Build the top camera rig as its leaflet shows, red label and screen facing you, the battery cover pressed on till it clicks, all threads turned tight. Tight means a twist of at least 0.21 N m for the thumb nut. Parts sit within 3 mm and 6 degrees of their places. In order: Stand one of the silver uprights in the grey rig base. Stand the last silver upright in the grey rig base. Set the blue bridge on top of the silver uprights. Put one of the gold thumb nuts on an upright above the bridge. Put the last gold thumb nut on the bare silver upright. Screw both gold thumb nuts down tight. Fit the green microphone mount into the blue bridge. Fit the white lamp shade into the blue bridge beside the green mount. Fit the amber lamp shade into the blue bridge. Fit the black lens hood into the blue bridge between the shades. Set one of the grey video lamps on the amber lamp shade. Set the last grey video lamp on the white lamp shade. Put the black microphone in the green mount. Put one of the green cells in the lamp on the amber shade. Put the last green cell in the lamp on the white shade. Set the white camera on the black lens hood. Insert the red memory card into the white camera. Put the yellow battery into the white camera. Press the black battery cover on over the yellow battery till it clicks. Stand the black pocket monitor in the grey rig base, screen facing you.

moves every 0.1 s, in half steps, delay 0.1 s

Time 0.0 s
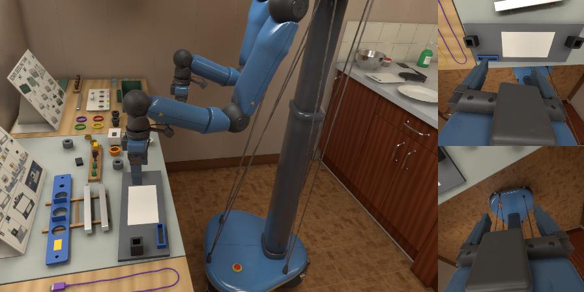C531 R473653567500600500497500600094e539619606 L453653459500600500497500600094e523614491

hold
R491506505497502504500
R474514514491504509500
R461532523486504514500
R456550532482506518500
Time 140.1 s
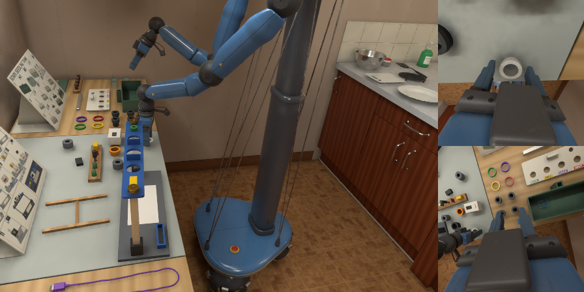C531 R405633642450585486483507598035e506618640 L435695577501600500496500600059e502601552

L500500500500500500460
L500498500500500500460
L500498500500500502490
L500500500500500502490
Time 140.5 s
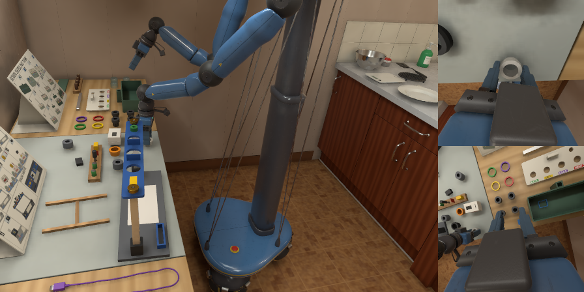C531 R405633642450585486483507598035e506618640 L435695577500600500496500600047e502601552

L500500500500500500490
hold
hold
hold
hold
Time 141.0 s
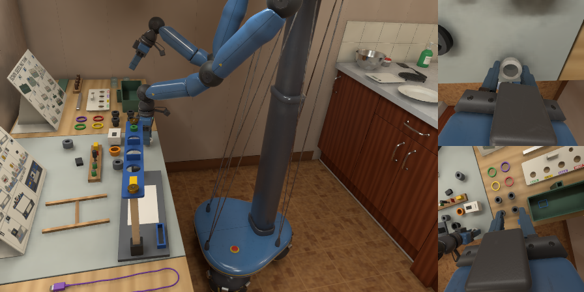C531 R405633642450585486483507598035e506618640 L435695577500600500496500600047e502601552

hold
L500472502
L499444504502498500500
L495422509502494502500
L492408515503492504500
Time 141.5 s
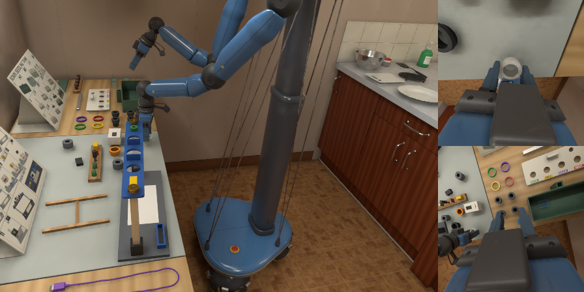C531 R405633642450585486483507598035e506618640 L434687578500600501495499600047e507605551

L493400521503488506500
L495400521503486506500
L495400521503486506500
L495400523503486504500
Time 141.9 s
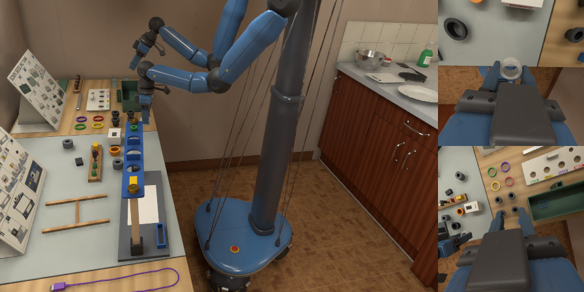C531 R405633642450585486483507598035e506618640 L433666582495600503486497599047e510607551

L495400523504484503500
L493398523504484503500
L487400524503484504500
L477404527500484502500
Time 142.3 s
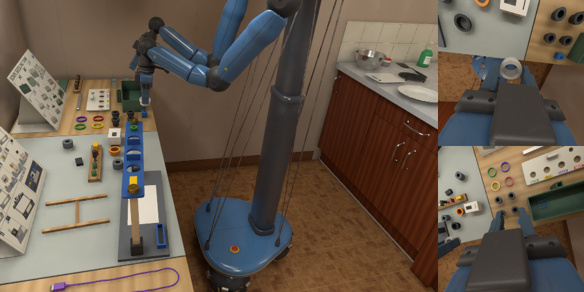C531 R405633642450585486483507598035e506618640 L431643587491599505475493596047e507604554

L467414526500486500500
L461428525500490498500
L464446519500492498500
L471464512498494498500
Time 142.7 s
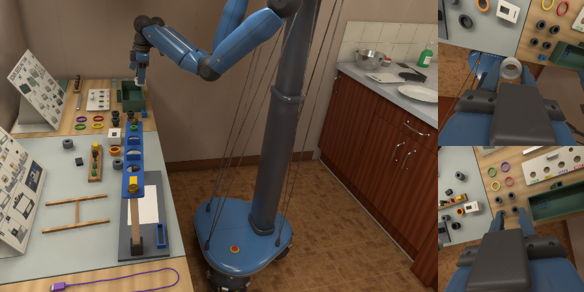C531 R405633642450585486483507598035e506618640 L424626593490599504466493594047e496594559

L485482506
hold
hold
hold
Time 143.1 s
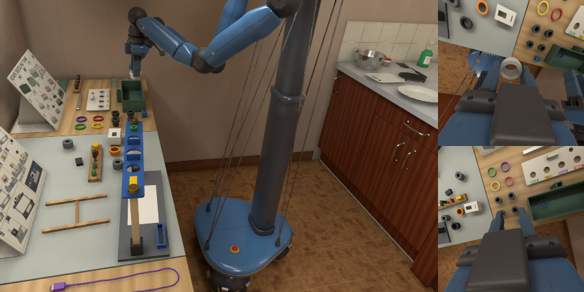C531 R405633642450585486483507598035e506618640 L421623594491600503464494593047e494592561

hold
B500500503
B501500510
B502499521
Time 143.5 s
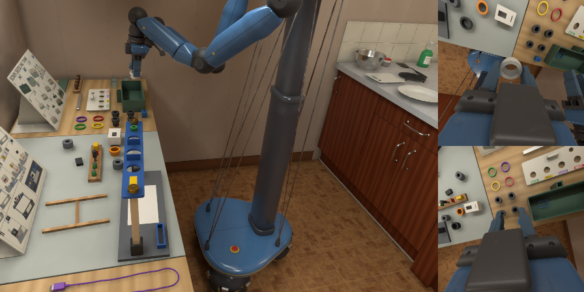C531 R405633641450585485483507598035e505618639 L421623593491600502463494593047e495592560

B503499533
B504499544
B505498553
B505498561
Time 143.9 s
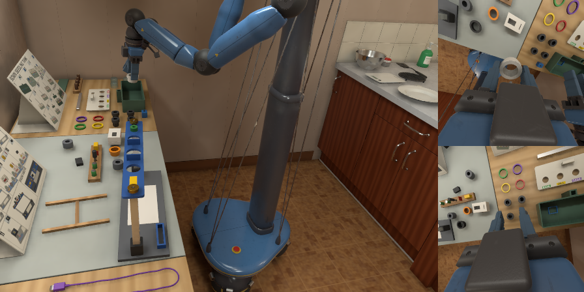C531 R398633624452585480472507596035e497618632 L420623577491600501453494588047e497592552

B506498568
B506498572
B506498575
B507498577
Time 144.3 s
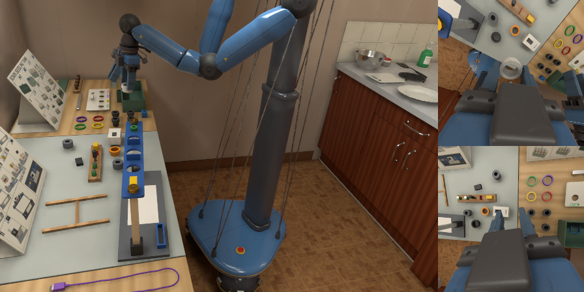C531 R392633589457585470452507588035e487618618 L423623549491600500436494576047e504592539

B507498577
B507498575
B506498571
B506498565
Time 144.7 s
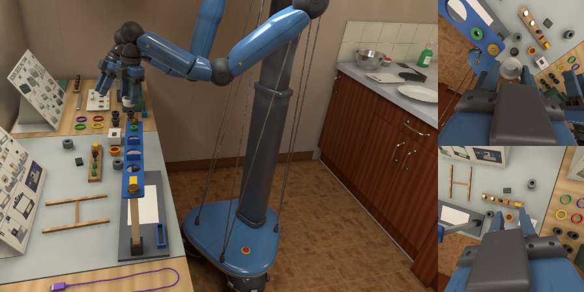C531 R394633551465585461433507574035e479618600 L433623518491600498420494559047e514592528

B505498558
B504499550
B503499540
B503499529
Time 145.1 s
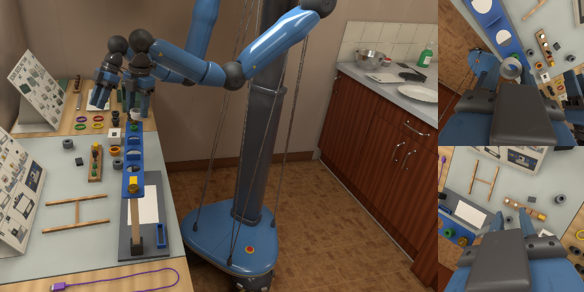C531 R400633523472585456422507562035e477618588 L445623498491600496411494545047e522592522

B502499518
hold
hold
hold
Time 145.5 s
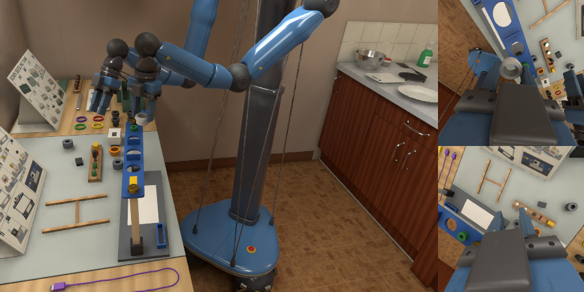C531 R403633516474585455419507558035e476618585 L448623493492600496409494541047e524592521

hold
hold
hold
L487520490503494496500
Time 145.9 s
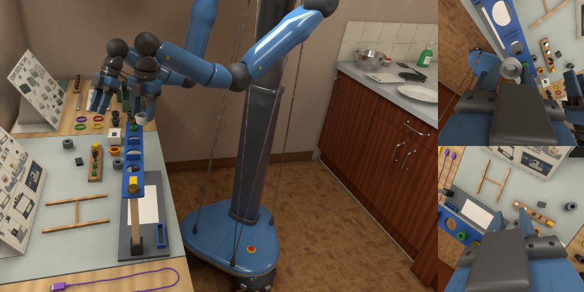C531 R403633517474585454419507558035e476618585 L448623493492600495409494541047e524592521

L474540483505488489500
L471540482505486489500
L476534483505488493500
L484526488503492496500
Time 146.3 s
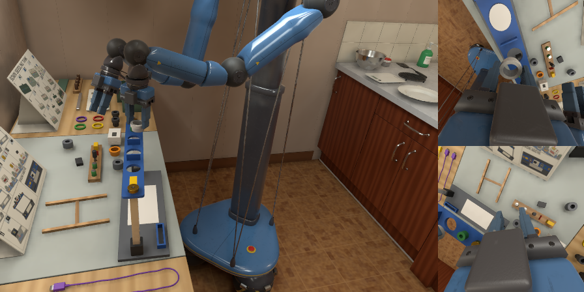C531 R403633517474585455419507559035e476618585 L443630490499600499406499533047e517583518

L493516495502496498500
L498506498500498500500
hold
hold
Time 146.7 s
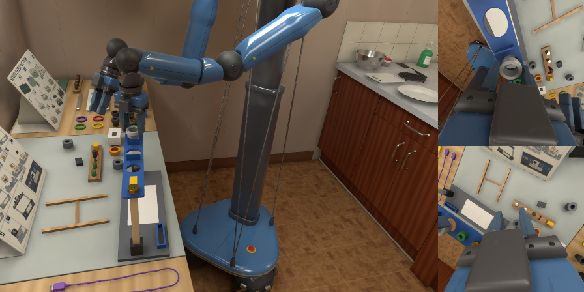C531 R403633517474585455419507558035e476618585 L442633489500600500405500530047e516581517

hold
hold
hold
hold
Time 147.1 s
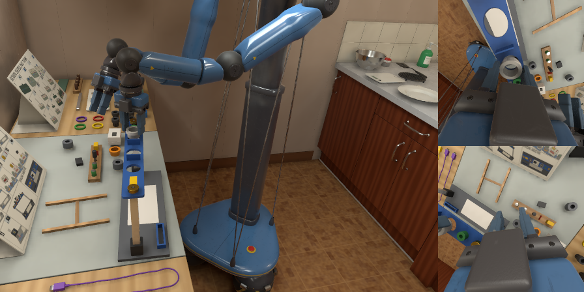C531 R403633517474585455419507558035e476618585 L442633489500600500405500530047e516581517

hold
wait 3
L500504502502500500500
L500508502
L500510502502500502500
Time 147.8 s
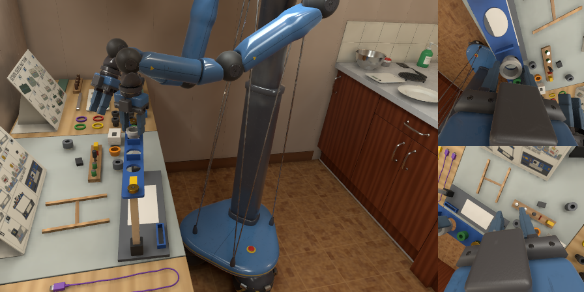C531 R403633517474585455419507558035e476618585 L442634489501600501405500530047e516581517

L500510502
L500510500
L500512500
L500518500
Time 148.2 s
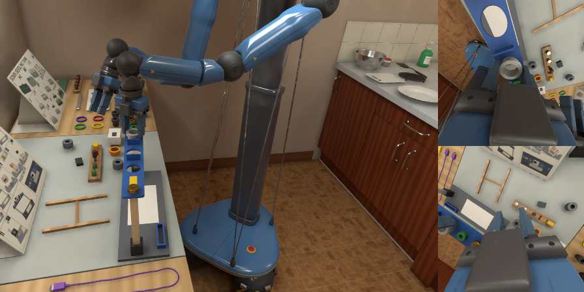C531 R403633517474585455419507558035e476618585 L442637489500600501405499530047e516581517

L502520500
L502512500
hold
L500502500
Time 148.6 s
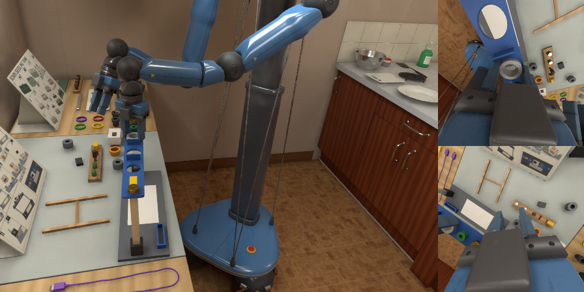C531 R403633517474585454419507558035e476618585 L442640489500600501405499530047e516582517

hold
L500502500500500500510
hold
hold
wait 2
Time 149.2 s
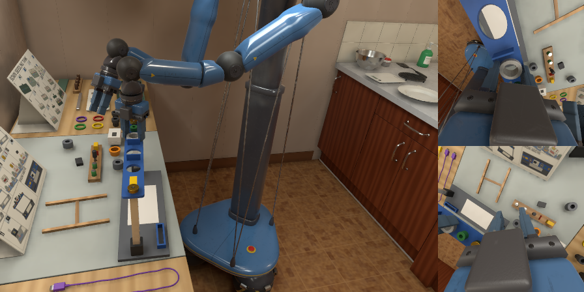C531 R403633517474585455419507558035e476618585 L442640489500600501405500530057e516582517

hold
hold
hold
R501530522508498497500 L505468495498500502500
R501562542517496492531 L514438486497500504500
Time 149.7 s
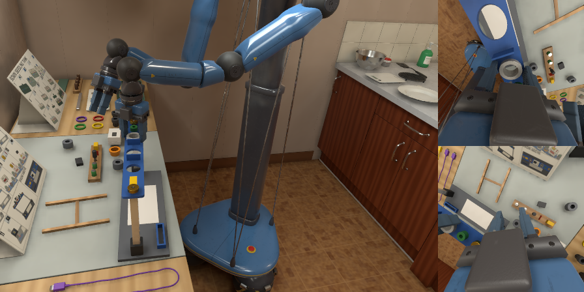C531 R403636518475587456419506558035e477618586 L442637488499600501405499530057e517582517

R503578552523494491500 L536440469493500511500
R503580556523494491500 L561456456490502515500
R506584558525494489500 L581466453488500518500
R506586558527492488500 L587470458488500520500
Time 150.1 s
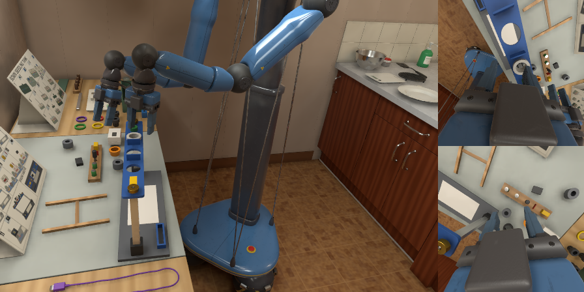C531 R403654530484594471417503555066e478619588 L454626480488599494405491531057e529595516

R504586560527492488500 L592474466488500520500
R502584562527492488500 L593474472488500518500
R502578562525492489500 L594476480490498517500
R502574560523494489500 L595478484490498517500
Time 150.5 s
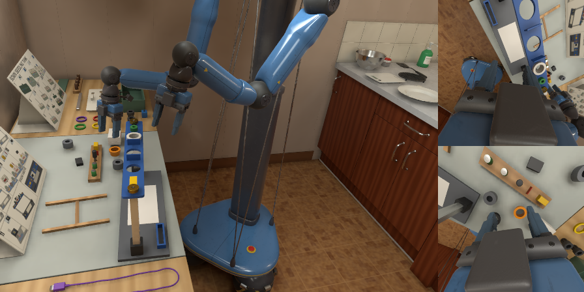C531 R404673544495599490413500550066e477618588 L474620474473595486408479532057e547607519

R503566550517494492500 L591482484490498519500
R505556536511496494500 L585486485493498521500
R505542520508498497500 L562494484496498519500
R501530510 L534502483502498514500
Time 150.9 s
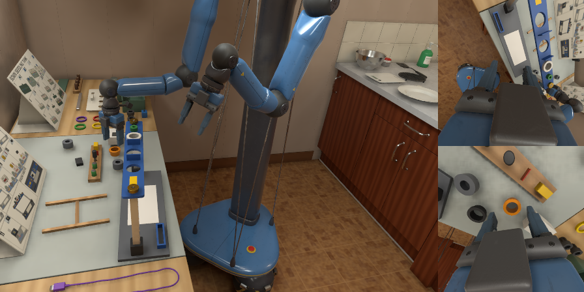C531 R405685552500600499412500547066e476618588 L491617471459589480411467532057e562615523

R498518502 L513506488503498508500
hold
hold
L500500502
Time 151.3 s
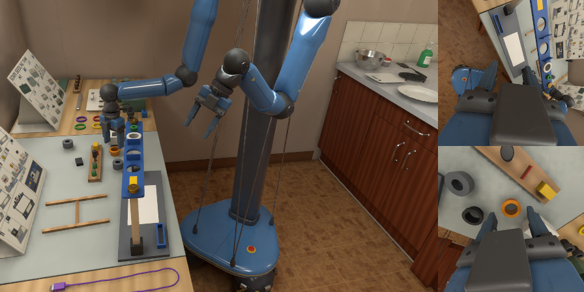C531 R404688552500600500412500547066e475618588 L493618469456588481412463531057e565615524

hold
hold
hold
R500500500
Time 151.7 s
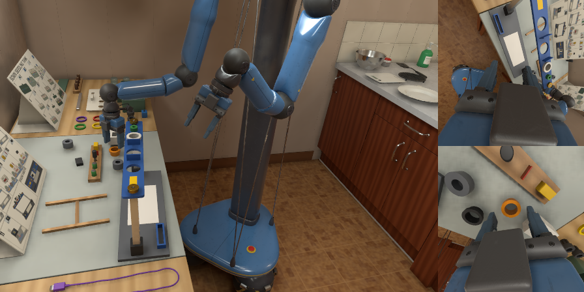C531 R404688552500600500412500547066e475618588 L493618470457588481412463531057e565615524

hold
hold
R500516500
R500534500
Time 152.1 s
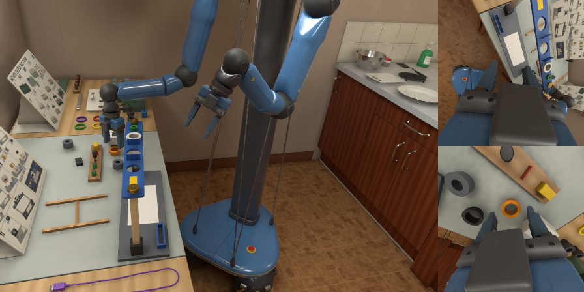C531 R404689552500600500412500547066e475618588 L493618470457588481412464531057e565615524

R500536500502500498500
R500528500
R500516500
hold
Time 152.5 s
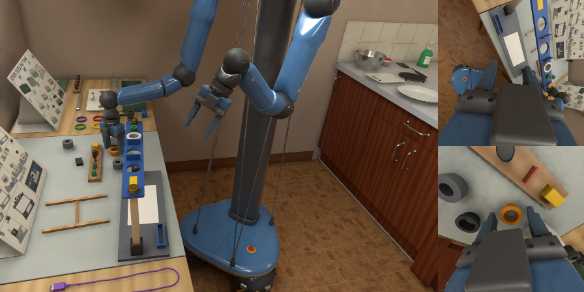C531 R404695552501600501412501547066e473618587 L493618469457588481412464531057e565615524

hold
R502498502500500500460
R500500502500500500460
R500500500500500500460
hold
